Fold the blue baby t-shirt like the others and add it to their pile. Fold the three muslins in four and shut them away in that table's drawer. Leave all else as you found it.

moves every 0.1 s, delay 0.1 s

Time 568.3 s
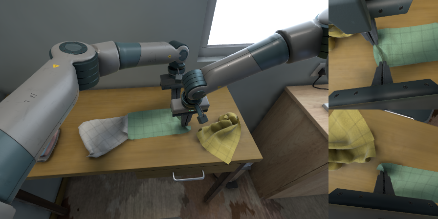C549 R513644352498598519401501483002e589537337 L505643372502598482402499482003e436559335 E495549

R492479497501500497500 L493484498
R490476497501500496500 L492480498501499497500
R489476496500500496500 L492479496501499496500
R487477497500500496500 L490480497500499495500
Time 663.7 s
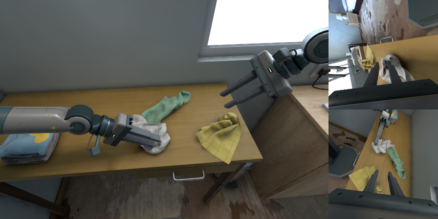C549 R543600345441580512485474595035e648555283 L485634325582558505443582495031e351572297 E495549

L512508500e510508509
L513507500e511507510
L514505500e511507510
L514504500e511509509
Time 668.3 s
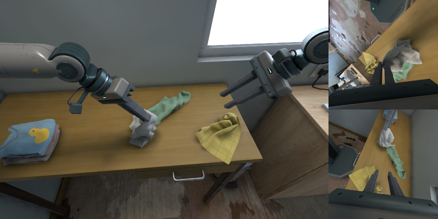C549 R543600345441580512485474595035e648555283 L478607331557582504425550544008e358541306 E495549

hold
L497493501503503500500
L495485503506506500500
L491475505510510499500
L488469506512513499500
L486465507514515499500
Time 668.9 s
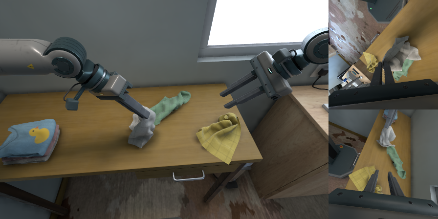C549 R543600345441580512485474595035e648555283 L476603332558582505428548551008e356539304 E495549

L486463508515517499500
L486464509516517499500e489492486
L486465509516517499500
L486465509516516498500
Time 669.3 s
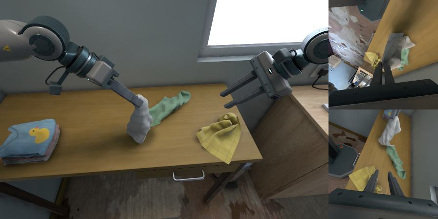C549 R543600345441580512485474595035e648555283 L472591336560580508440538571008e352537299 E495549

L486466508517515498500
L486467508517514497500
L486468508518514497500
L487469508517514497500
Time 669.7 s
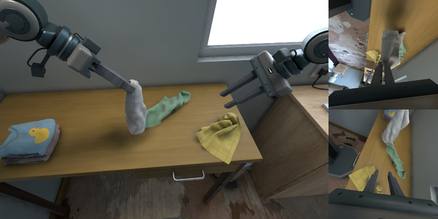C549 R543600345441580512485474595035e648555283 L467579339563576512456523587008e348535294 E495549

L487471508517513498500
L489476506514511498500
L491481505511509498500
L495488502
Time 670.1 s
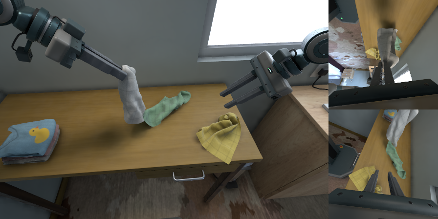C549 R543600345441580512484474595035e648555283 L463570342568572517471506595007e344537290 E495549

hold
hold
L500499499501500500500
hold
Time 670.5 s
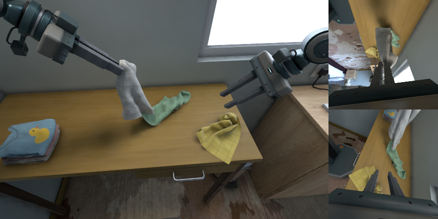C549 R543600345441580512484474595035e648555283 L462567343569570517475501597007e344537289 E495549

hold
hold
hold
hold
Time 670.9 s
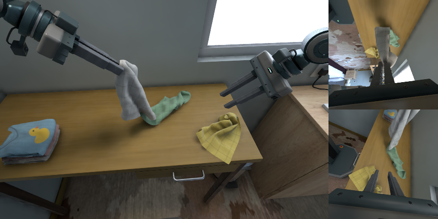C549 R543600345441580512484474595035e648555283 L462567343569570517475500597007e344537288 E495549

hold
hold
hold
hold
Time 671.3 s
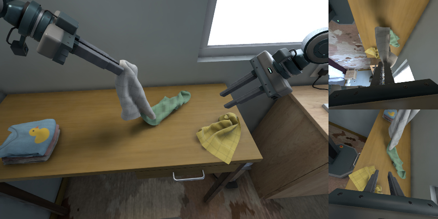C549 R543600345441580512484474595035e648555283 L462567343569570517475500597007e344537288 E495549

hold
hold
hold
hold
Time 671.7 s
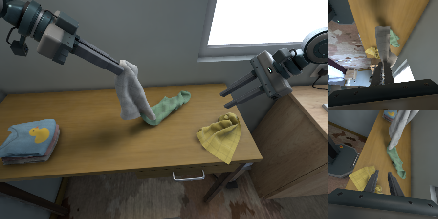C549 R543600345441580512484474595035e648555283 L462567343569570517475500597007e344537288 E495549

hold
hold
hold
hold
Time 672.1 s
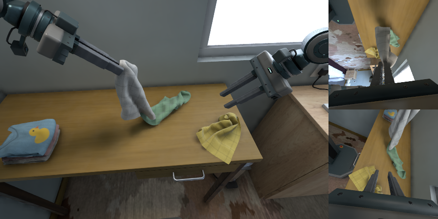C549 R543600345441580512484474595035e648555283 L462567343569570517475500597007e344537288 E495549

hold
R496499500500500502500 L499499499503503500500e501498500
R491500501499500505500 L499499499506506501500
R485500502498500508500 L499498499510509502500
R481501504497501511503 L499498499512512503500
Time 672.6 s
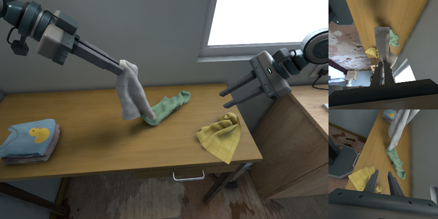C549 R542600345440579512485474595035e648555283 L462567343570570517478498598007e343537288 E495549

R478501505496502513500 L499498499514515504500
R477501505496502514500 L499498499516516504500
R477501504496502515500 L499498499516516504500
R476501504496502515500 L498498498516516504500
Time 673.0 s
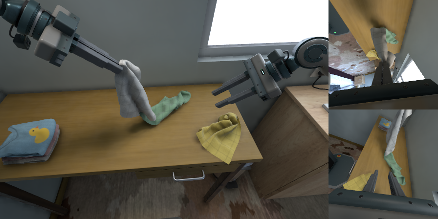C549 R535600347429570509490477597038e647558285 L461566343570570517494481598003e344538289 E495549

R476501504496501515500 L498498498516516504500
R476501505496501514500 L498499499516516504500
R476501505496502514500 L499499499516516504500
R476501505496502514500 L499498499516516504500
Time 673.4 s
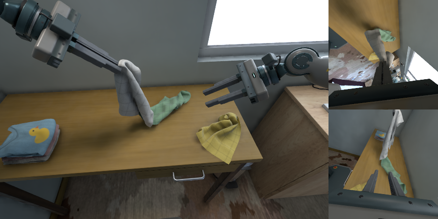C549 R527601349418557507495480598038e645563287 L461566343569570517514463592003e343540289 E495549

R476501504497502514500 L499498498516516504500
R478501504497502514500 L499498498516516504500
R481501503497501512500 L499499498513513503500
R485500503498501509500 L499498499510510503500e500501501
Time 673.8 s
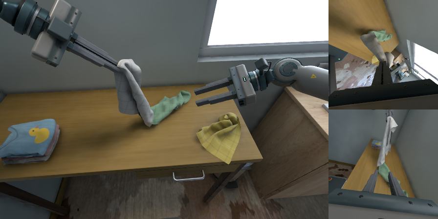C549 R519602351410544507500484599038e643569290 L461566343569570517533448579003e343542289 E495549

R491500502499501506500 L499498499506506502500
L500498499503503501500
hold
hold
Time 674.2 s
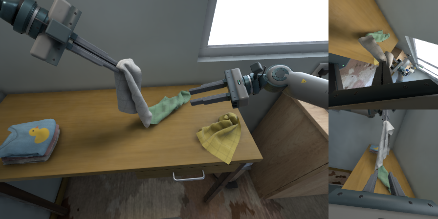C549 R515602352407536507502487599038e642574291 L461565343569570517541442571003e344542289 E495549

hold
hold
hold
R490500500498499503500
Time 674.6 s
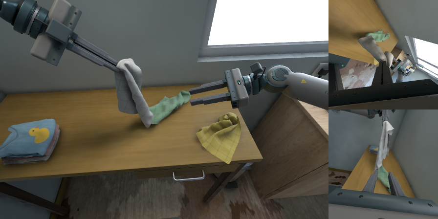C549 R515602352407535507502486599038e642574291 L461565343569570517541442570003e344542289 E495549

R479501502496497506497e486514517
R468503505495496509500e477525524
R463503507494495511497e471531527
R460503507494495513500e468536526
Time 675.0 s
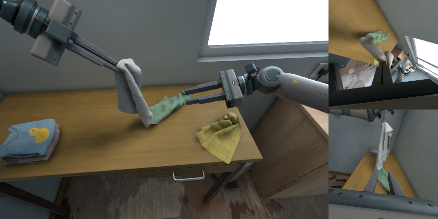C549 R509603353405530503500490600035e638578295 L461565343569570517541442570003e344542290 E495549

R460504507493495513500
R463503506494496512500
R468503505495496510500
R479501503497498507500
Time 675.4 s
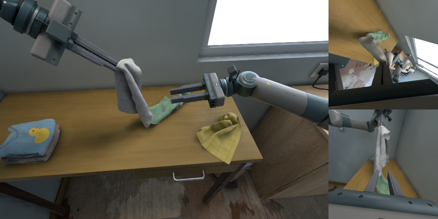C549 R496604356401516495495498600032e627590303 L461565343569570517541442570003e344542289 E495549

R489500501498499504497
R497499500
hold
hold
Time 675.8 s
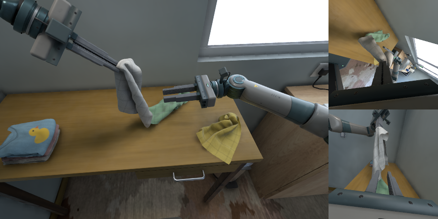C549 R491605357401510493493500600029e622595306 L461565343569570517541442570003e344542289 E495549

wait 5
R501499499
hold
hold
hold
R500499497500501500500
R500499496500502500500
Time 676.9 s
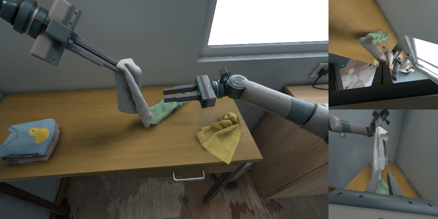C549 R491605357401510493493500600029e622595305 L461565343569570517541442570003e344542289 E495549

R500499494500503500500
R500500493500504500500
R499500492500505500500
R498500491500506501500
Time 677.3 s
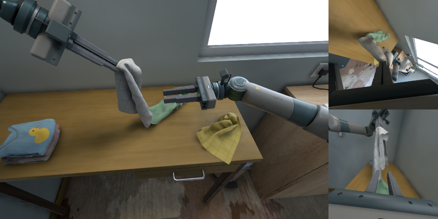C549 R491605355401510496496500600029e624595304 L461565343569570517541442570003e344542289 E495549

R497500492501506501500
R497500492501507501500
R495500493500507501500
R494500493500507501500
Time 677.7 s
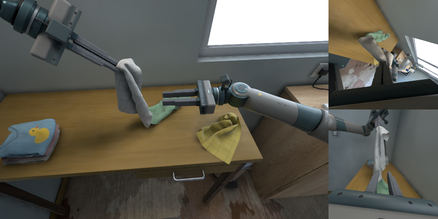C549 R490605353400509503503500600029e626595301 L461565343569570517541442570003e344542289 E495549

R493500494500507500500
R493500495500507500497
R492500496500507501497
R491501496500507501500
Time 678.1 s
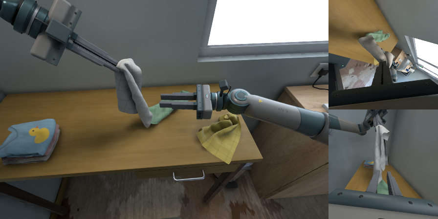C549 R488606351401508512512500599026e627595300 L461565343569570517541442570003e344542289 E495549

R490501496500507501500
R490500496500507501500
R489500497500507500500
R489500497500507500500
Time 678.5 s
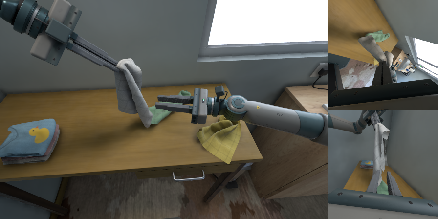C549 R485606350402507520520500598026e627594301 L461565343569570517541442570003e344542289 E495549

R489500498501507500500
R489500498500507501500
R487500500
R484500501500503500500
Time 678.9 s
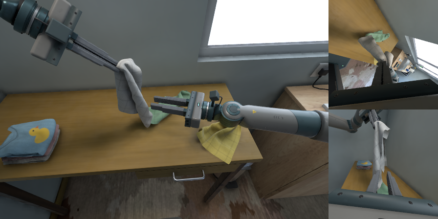C549 R481606350404507528528500596026e625591305 L461565343569570517541442570003e344542289 E495549

R481501504
R480501506
R480501506
R481500505
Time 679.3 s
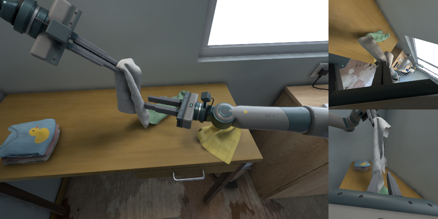C549 R475607351405506531531500595026e620589311 L461565343569570517541442570003e344542289 E495549

R484500504
R486500503
R489500503
R491499502
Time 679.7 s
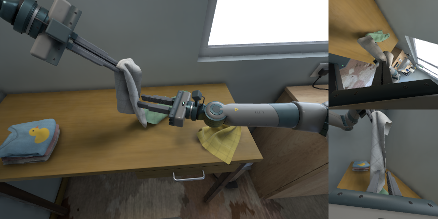C549 R469607353405507531531500595026e615589316 L461565343569570517541442570003e344542289 E495549

hold
R498499500
hold
hold
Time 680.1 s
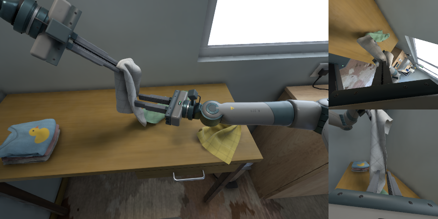C549 R466607354405507531531500595026e613589317 L461565343569570517541442570003e344542289 E495549

hold
hold
R500499499500500500490
hold
hold
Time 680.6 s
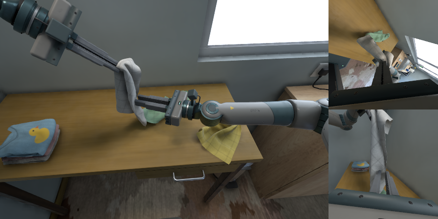C549 R466607354405507531531500595016e613589318 L461565343569570517541442570003e344542289 E495549

hold
R501499499500500500492
hold
hold
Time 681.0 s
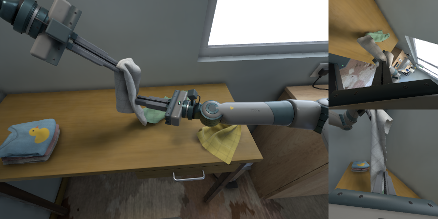C549 R466607354405507531531500595006e613589318 L461565343569570517541442570003e344542289 E495549

hold
R500499498500500500495
hold
hold
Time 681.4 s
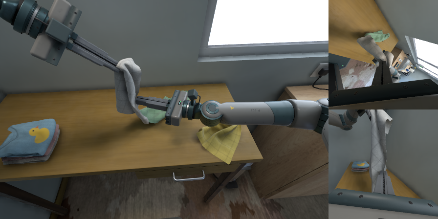C549 R466607354405507531531501595002e613589318 L461565343569570517541442570003e344542289 E495549

R500499499
hold
hold
hold
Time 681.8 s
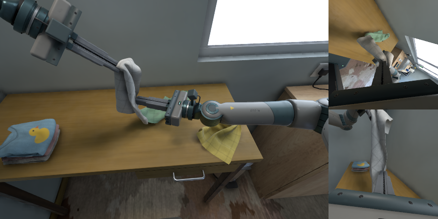C549 R466607354405507531531501595002e613589318 L461565343569570517541442570003e344542289 E495549

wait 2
R504498499501496500500 L499499499499499500500
R509498500501493499500 L498499499498498499500
R516496501501489498500 L496499499497496499500
R520495500501485497500 L496500499495495499500
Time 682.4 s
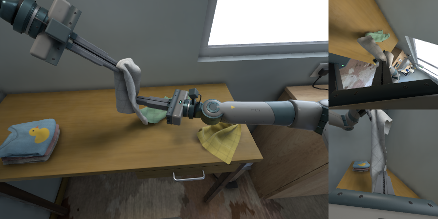C549 R467607354404507527527500596002e614590316 L460565343569570517540443571003e344542289 E495549

R522492500501482496500 L494500499494494498500
R523489500501480495500 L493500500493493498500
R521485500501482493500 L491500500493492498500
R518483499502487489500 L491500499492492498500
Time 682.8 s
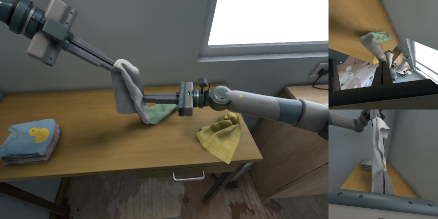C549 R474605355401511509508498600002e617591312 L458566343570570517534447578003e342542287 E495549

R515478497504494484500e508444515 L490500499492492498500
R514474496506500480500e510431514 L490501499492492498500
R513469496506503478500e508427512 L489501498492492498500
R512467496507504477500e502429511 L489501498493492498500
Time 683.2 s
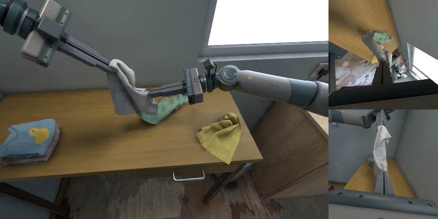C549 R480599354404527499497494600002e620576316 L455566343570570517525454585003e341542285 E495549

R510466497507505477500 L488502499493493498500
R509467496507505477500 L487502499492493498500
R507469496507505477500 L487502499492492498500
R507471496507506478500 L487502499492492499500
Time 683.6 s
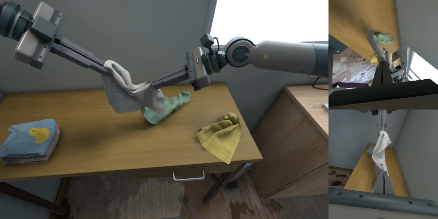C549 R483588353414551507500486599002e621551319 L451567343570569517516461591003e339543282 E495549

R506472497508506478500 L488503499492492499500
R506472497509506478500 L488503500492492498500
R505473496509506478500 L488503500493492498500
R504474496509506479500 L487504500493492498500
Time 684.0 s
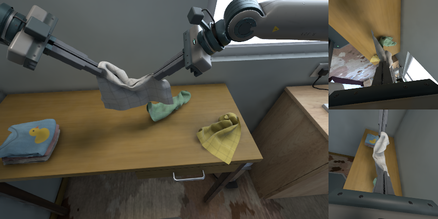C549 R485578352431570518502477597002e615530321 L446568343569570517506470595003e337543279 E495549

R503476496508506480500e466447502 L488504499493493498500
R503479496507505482500e467453500 L490504499493494499500
R503483497506504485500e471462499 L492503499495495499500e498499495
R503487497505503489500e477472499 L494502500496496499500
